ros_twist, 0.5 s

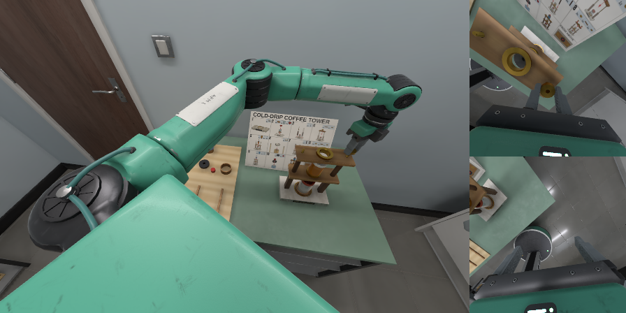R 487 -313 1148, 0 0 -100, 0 -100 0, 110. L 681 -35 1059, 0 -1 -100, 87 -50 0, 29. Base. Head 38 49. Camera 117 46 1475, 51 41 -76, 62 -78 0

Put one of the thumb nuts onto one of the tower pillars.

right_twist: {linear: {x: 0.000, y: 0.000, z: 0.000}, angular: {x: 0.00, y: 0.00, z: 0.00}}
right_gripper: {position: 0.110}
left_twist: {linear: {x: 0.000, y: 0.001, z: -0.025}, angular: {x: 0.00, y: 0.00, z: 0.00}}
left_gripper: {position: 0.023}
cmd_vel: {linear: {x: 0.000, y: 0.000}, angular: {z: 0.000}}
head: {pan: 0.00, tilt: 0.00}
